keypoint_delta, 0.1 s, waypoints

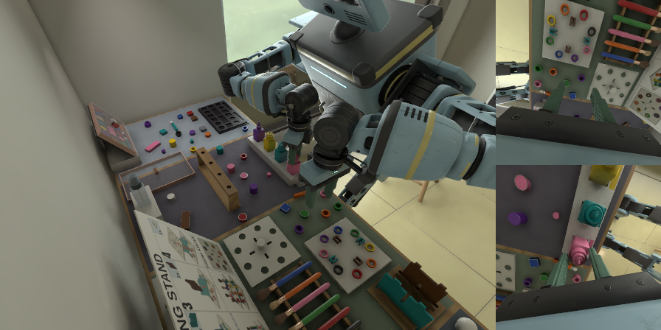R 135 570 644, 0 100 0, 49 0 87, 39. L 156 494 408, 0 100 0, -85 0 -52, 48. Base. Camera 666, -2 68 73, 100 3 0

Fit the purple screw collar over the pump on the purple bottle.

R500470500500500500500500500 L500499501499500498499501498 B500500500
